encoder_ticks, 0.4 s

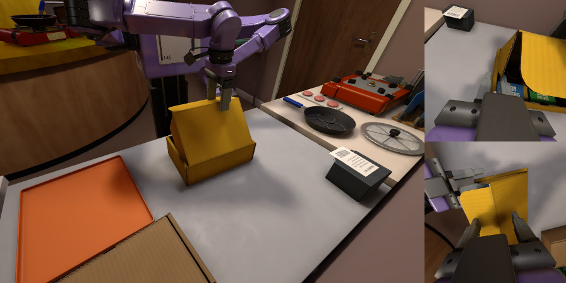R joints 110 19 78 85 -37 -106 6, 513 -30 199, -1 1 -100, 100 0 -1, 71. L joints 105 24 56 129 -122 -103 155, 487 57 106, 87 1 -50, 2 -100 1, 21. Torso joints 706. Base. Camera 981 -323 467, -68 40 -62, 49 87 4
3303,2269,2938,3012,1630,847,2120,71,3248,2327,2689,3517,662,876,3810,21,706,0,0,2048

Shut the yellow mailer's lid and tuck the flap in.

3302,2271,2937,3012,1622,851,2118,71,3308,2493,2668,3480,615,1229,3542,20,706,0,0,2048
